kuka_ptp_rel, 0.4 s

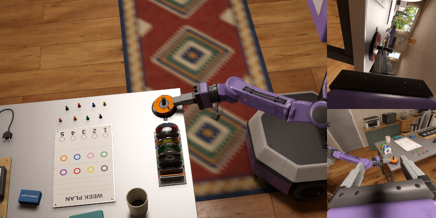R joints 130 58 38 121 34 -25 70, 479 -71 298, 29 92 -26, 95 -29 4, 94. L joints 18 39 129 93 -57 44 173, 613 205 33, 98 -4 -21, 21 -1 98, 1. Torso joints 770. Camera 694 1364 1602, -2 -58 -81, -100 9 -4

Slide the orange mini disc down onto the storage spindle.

R: PTP_REL {A1 0.06, A2 0.02, A3 -0.01, A4 0.10, A5 -0.03, A6 0.10, A7 -0.02}
L: PTP_REL {A1 -0.54, A2 -0.18, A3 0.62, A4 0.01, A5 -0.23, A6 -0.36, A7 -0.03}
L: GRIP(0.0)
